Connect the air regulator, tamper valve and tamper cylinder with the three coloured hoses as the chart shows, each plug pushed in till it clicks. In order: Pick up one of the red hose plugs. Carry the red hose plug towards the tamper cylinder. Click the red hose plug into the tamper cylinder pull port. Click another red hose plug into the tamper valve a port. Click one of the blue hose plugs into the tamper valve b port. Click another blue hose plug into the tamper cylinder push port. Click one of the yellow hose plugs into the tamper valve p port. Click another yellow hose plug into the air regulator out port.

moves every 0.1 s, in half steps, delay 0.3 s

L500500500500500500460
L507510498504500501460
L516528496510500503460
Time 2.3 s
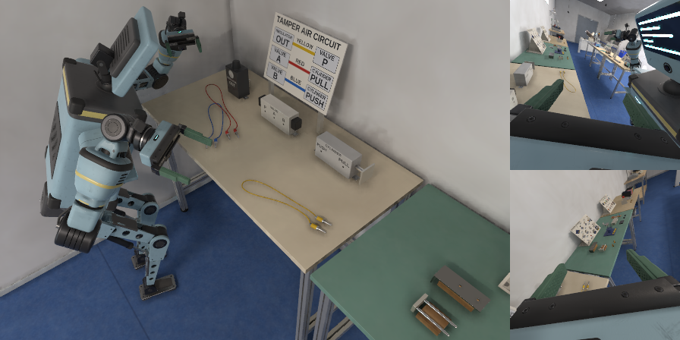C545 R465654412591526468463519409110e378698394 L423676597530511405405496470110e367736656

L527550491517500505460
L541572487525500507460
L548586487531500507472
L549590487533500508500
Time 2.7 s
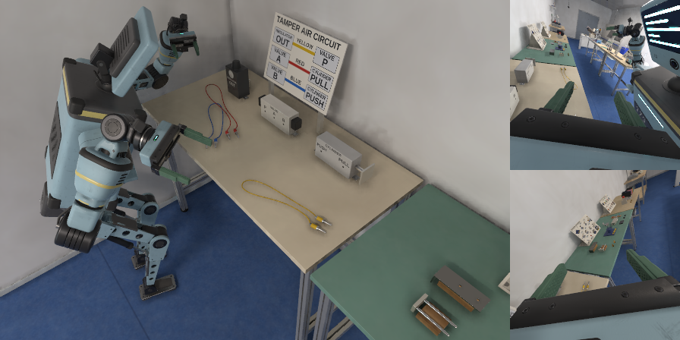C545 R465654412591526468463519409110e378698394 L426682597529518406405496469060e367736656

L548588487533498509500
L549590487533498509500
L549588487533500508500
L549588487533500508500
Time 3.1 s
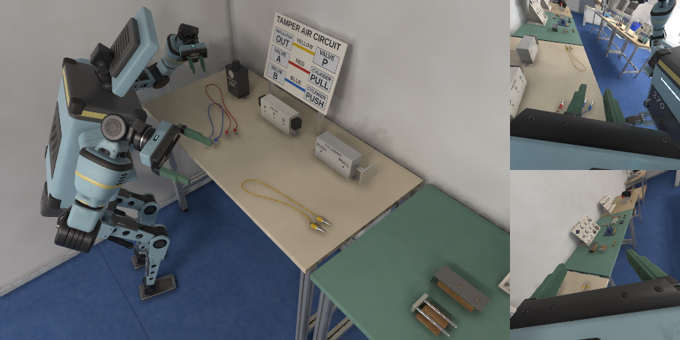C545 R465654412591526468463519409110e378698394 L436698594528538412405497469032e370735655

L549588489533498509500
L549586489533498509500
L547586489533500509500
L546586491533498508500
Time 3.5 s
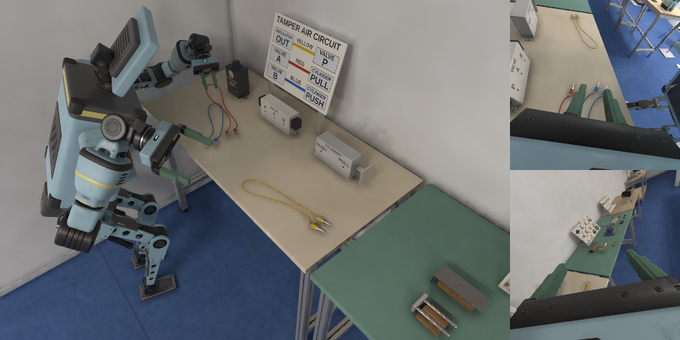C545 R465654412591526468463519409110e378698394 L447717591525560424405499468032e375733652

L544580492529498506500
L540568493525500507500
L529552494519500506500
L520536497513498504500
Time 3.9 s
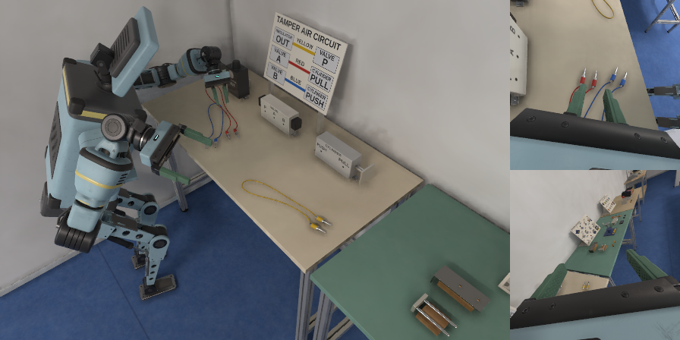C545 R465654412591526468463519409110e378698394 L457736589520578441406500467032e381731646

L511518499508498500500
L504508499504500499500
hold
hold
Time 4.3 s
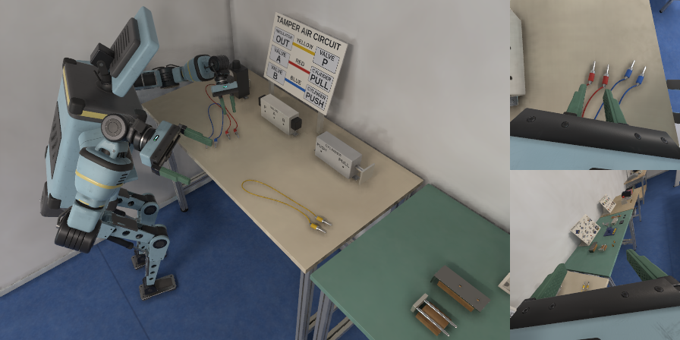C545 R465654412591526468463519409110e378698394 L463746588517585451406500467032e387730641

hold
L504510495
L508524488
L510538480
L513546477
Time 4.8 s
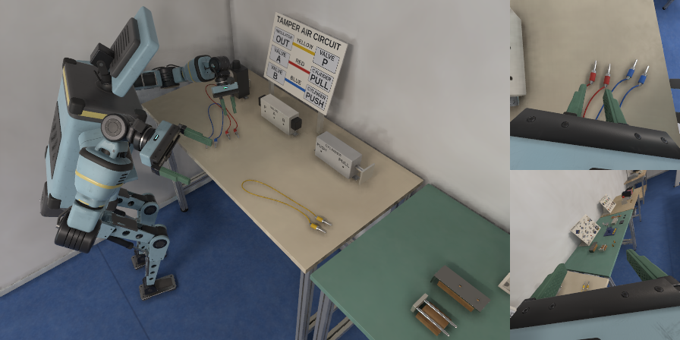C545 R465654412591526468463519409110e378698394 L463747588517586452406501467032e387730640

L514552475499500502500
L514550475
L511542478
L507534481
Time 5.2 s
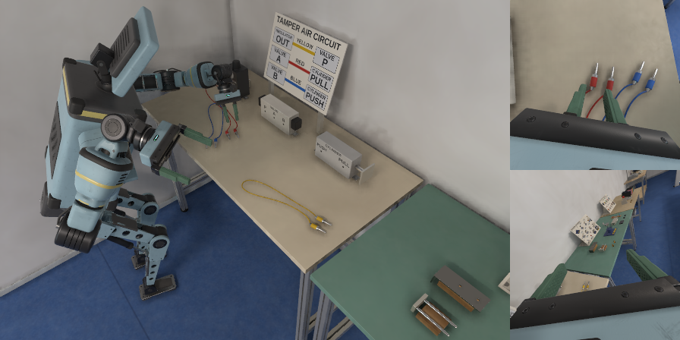C545 R465654412591526468463519409110e378698394 L466757583517586451406500467032e388734636

L503522488
L502512494
L501506496
hold
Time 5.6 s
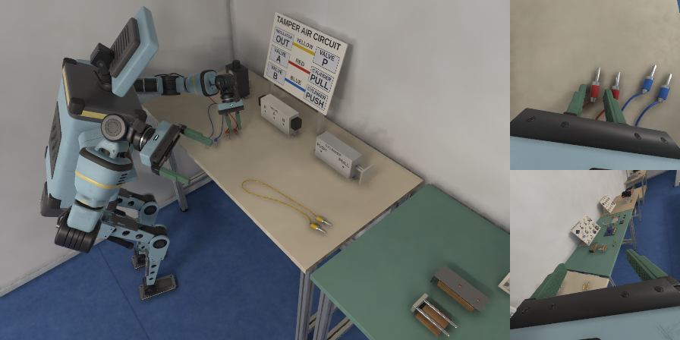C545 R465654412591526468463519409110e378698394 L468764579516586451406499467032e389736634

hold
L500500500500500500468
hold
hold
hold
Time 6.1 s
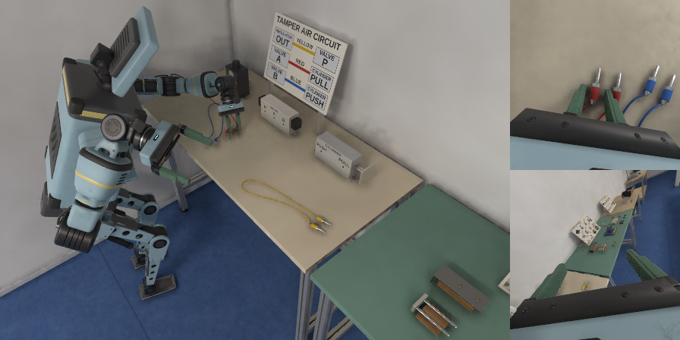C545 R465654412591526468463519409110e378698394 L468765579517586452406500467032e389737633

hold
hold
hold
hold
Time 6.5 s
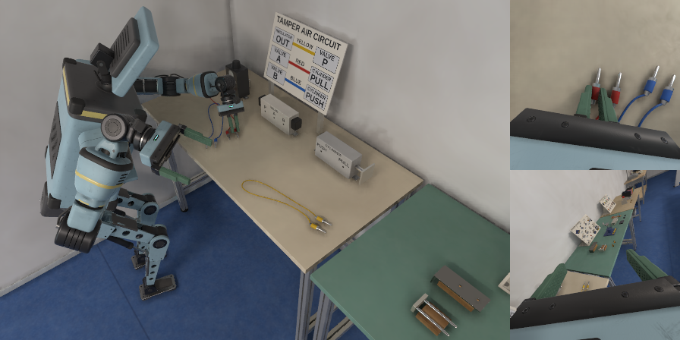C545 R465654412591526468463519409110e378698394 L468765579517586452406500467013e389737633

hold
hold
hold
hold
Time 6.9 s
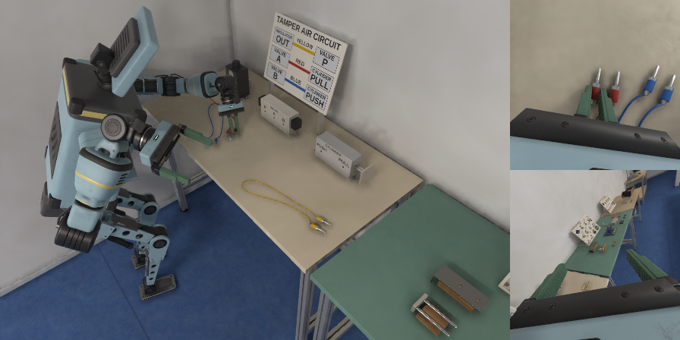C545 R465654412591526468463519409110e378698394 L468765579517586452406500467013e389737633

hold
hold
hold
hold
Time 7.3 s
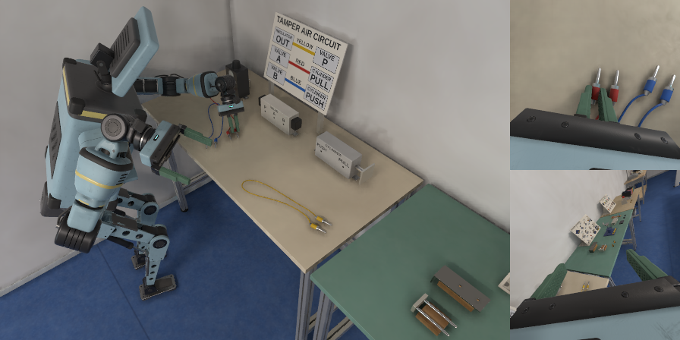C545 R465654412591526468463519409110e378698394 L468765579517586452406500467013e389737633

hold
hold
hold
hold
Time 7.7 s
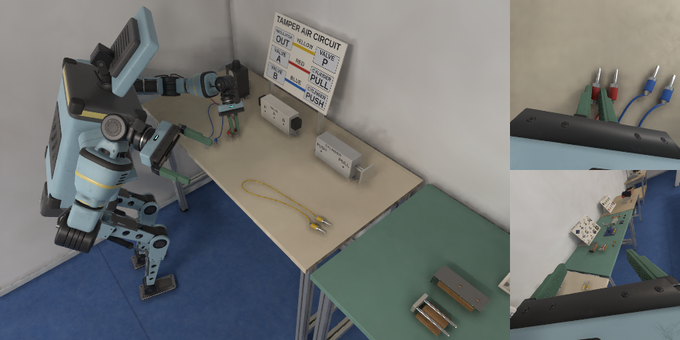C545 R465654412591526468463519409110e378698394 L468765579517586452406500467013e389737633

hold
hold
hold
hold
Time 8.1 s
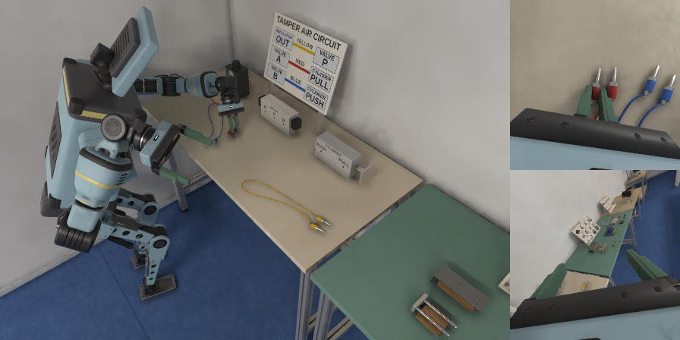C545 R465654412591526468463519409110e378698394 L468765579517586452406500467013e389737633

hold
hold
hold
hold
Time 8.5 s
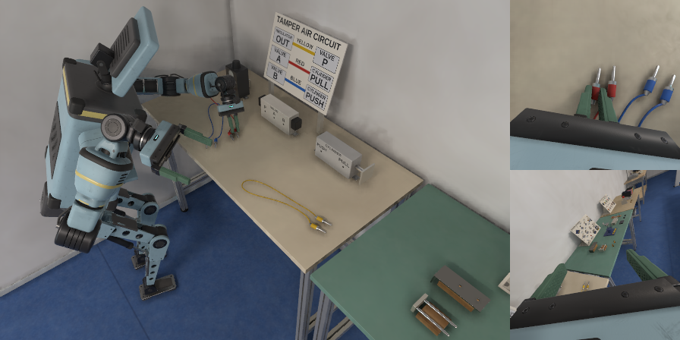C545 R465654412591526468463519409110e378698394 L468765579517586452406500467013e389737633

hold
hold
hold
hold
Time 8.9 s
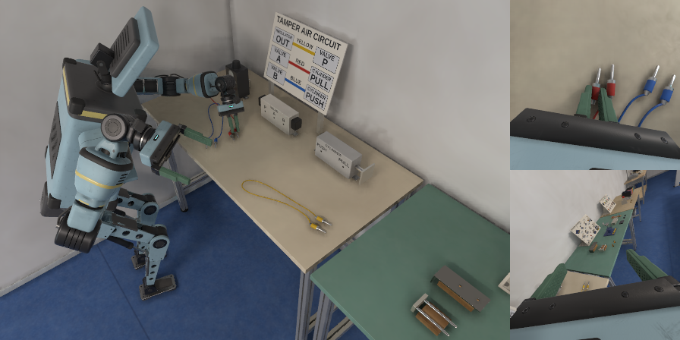C545 R465654412591526468463519409110e378698394 L468765579517586452406500467013e389737633

L500484500
L499464498
L491440487
L482428474e509478498
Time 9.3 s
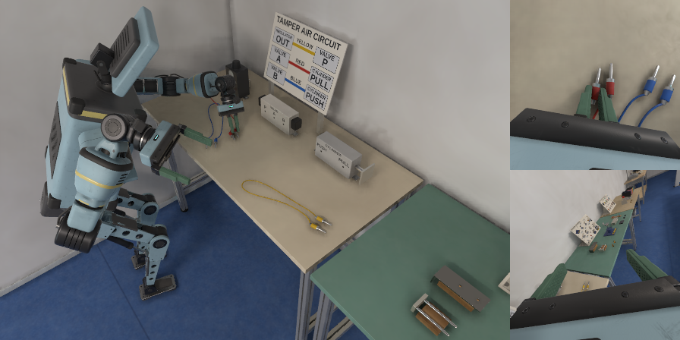C545 R465654412591526468463519409110e378698394 L468765579517586452406499467013e389736633

L476434466e507484496
L475450466
L479468471
L485478481
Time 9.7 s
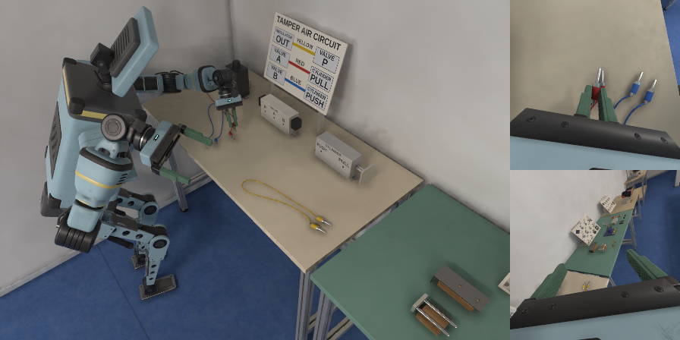C545 R465654412591526468463519409110e378698394 L466753576517586452406500467013e391733633

L493488490
hold
hold
hold
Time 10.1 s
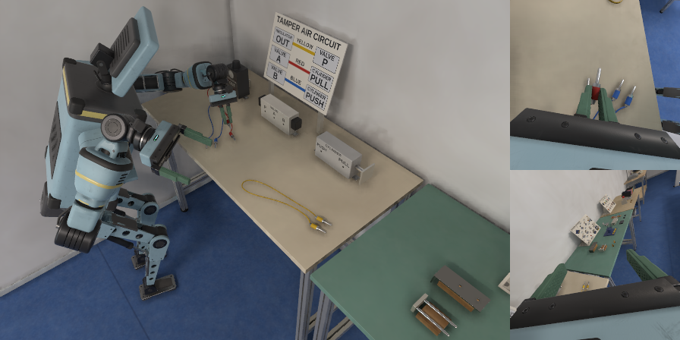C545 R465654412591526468463519409110e378698394 L461745570517586452406500467013e392730633

hold
hold
hold
B501499500
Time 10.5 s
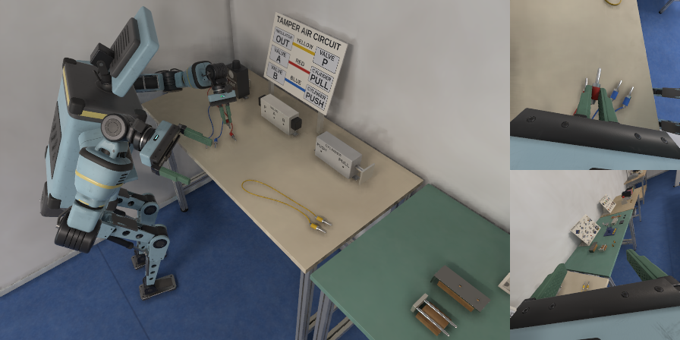C545 R465654412591526468463519409110e378698394 L461745569517586452406500467013e392730633

B502496500
B503492499
B504489499
B505486499
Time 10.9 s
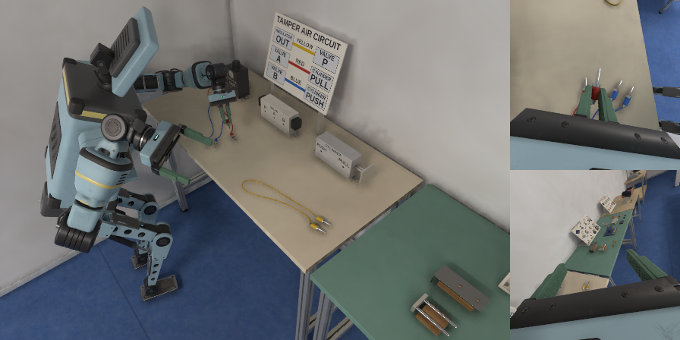C545 R465654412591526468463519409110e378698394 L461745569517586452406500467013e392730632

B507483498
B508480498
B509478498
B510476498
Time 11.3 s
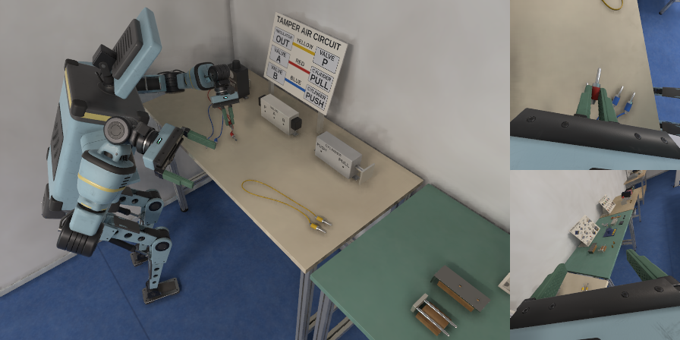C545 R468654408591526468463519409110e381698391 L465745566517586452406500467013e396730629

B511473497
B512470497
B513468497
B514466497
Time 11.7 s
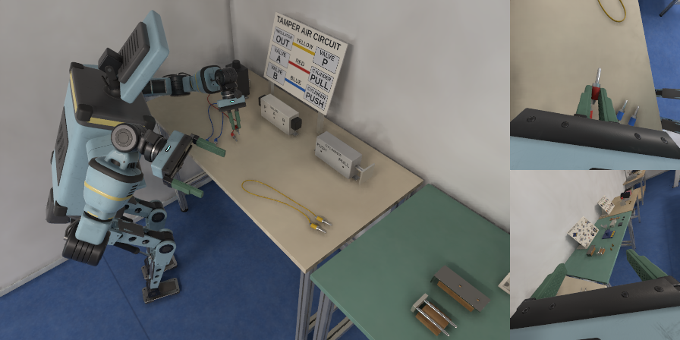C545 R475654400591526467462519410110e387698383 L472745558516586451405500468013e404730622

B514465496
B515464496
B516462496
B516461497
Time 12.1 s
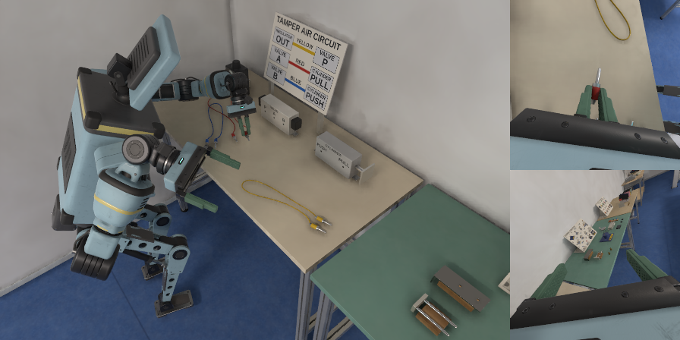C545 R484654389591526467461519410110e397698373 L484745547516586451405500469013e416730611

B516461496
B516461496
B516461496
B516460496
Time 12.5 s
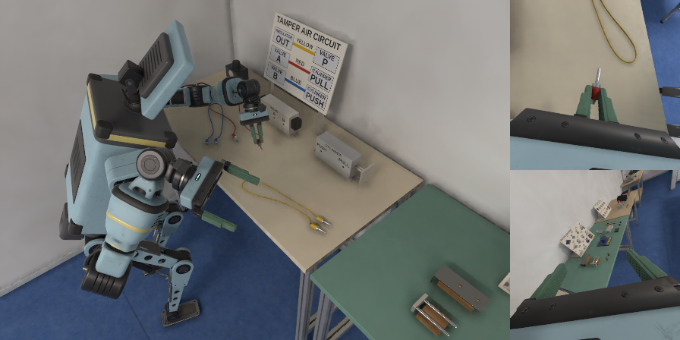C545 R496654375590526466460519410110e408698360 L497745533515586451405500470013e429730598

B516460496
B516462497
B515463497
B515463496
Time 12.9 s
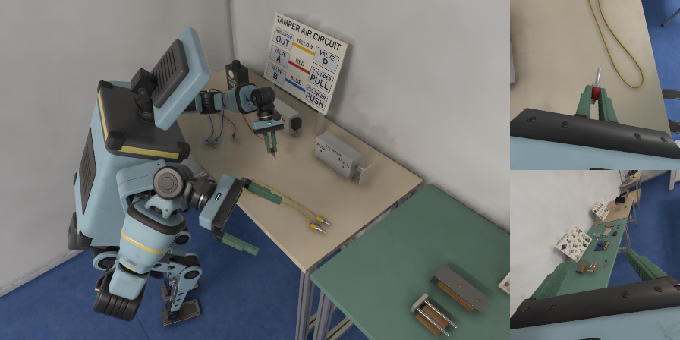C545 R509654359590526464459519411110e422698343 L512745517515586451404500471013e447730581

B514465496
B513467497
B513468497
B512471497
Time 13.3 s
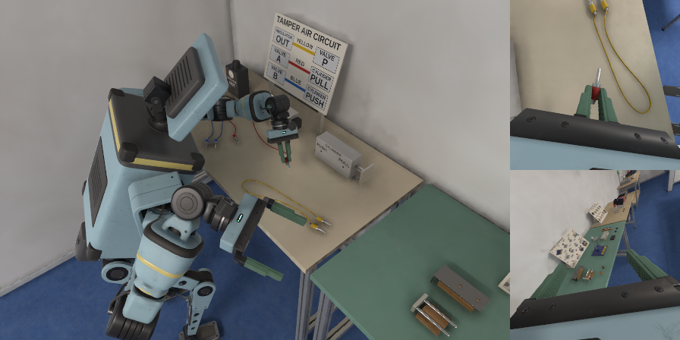C545 R518654347589526464458519411110e430698334 L523745505514586451404500472013e457730571

B511473497
B510475498
B509478498
B508481498
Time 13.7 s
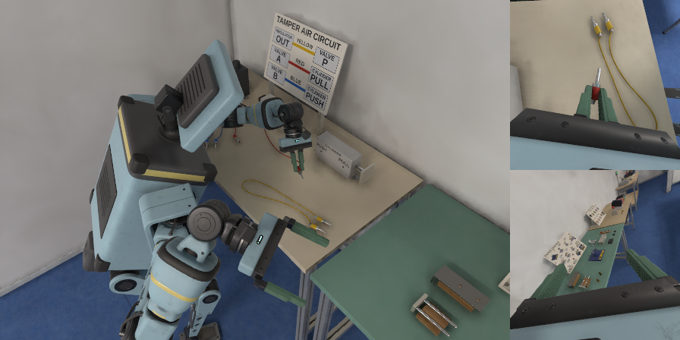C545 R528654335589526463457519412110e439698322 L534745492514586451404500473013e469730560

B507484498
B506487499
B504490499
B503493499
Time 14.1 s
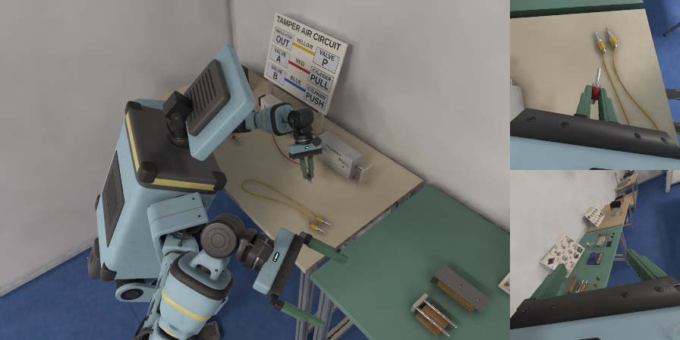C545 R534654326589526462457519412110e446698315 L541745484513586451404500474013e477730552

B501496500
hold
hold
hold
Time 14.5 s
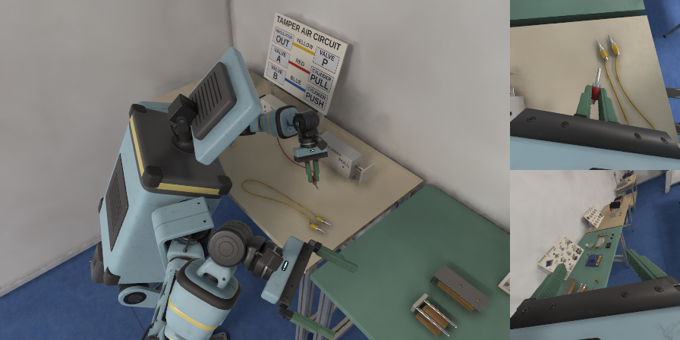C545 R537654322589526462456519412110e449698311 L545745480513586451403500474013e480730548

hold
hold
hold
hold
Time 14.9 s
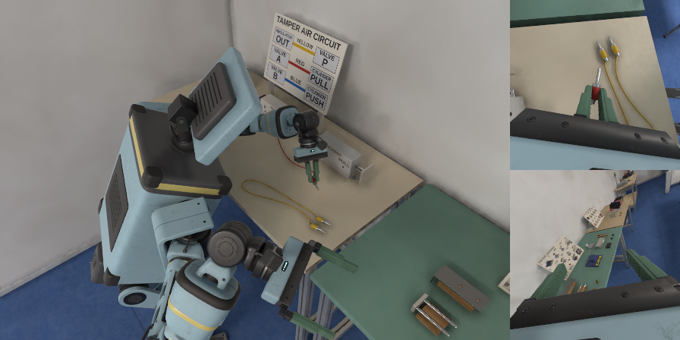C545 R537654322589526462456519412110e449698311 L545745480513586451404500474013e480730548

hold
hold
hold
hold
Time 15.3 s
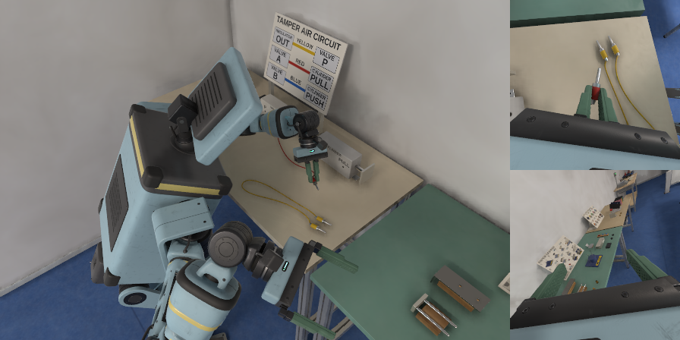C545 R537654322589526462456519412110e449698311 L545745480513586451404500474013e480730548

hold
hold
hold
hold
